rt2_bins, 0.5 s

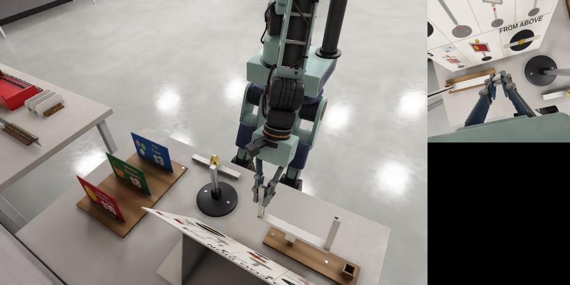R 525 176 910, 30 -1 -95, 1 -100 1, 14. Base. Camera 931 354 1513, -58 -46 -68, -55 83 -8

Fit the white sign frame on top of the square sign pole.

0 121 72 176 128 128 128 255 128 128 128
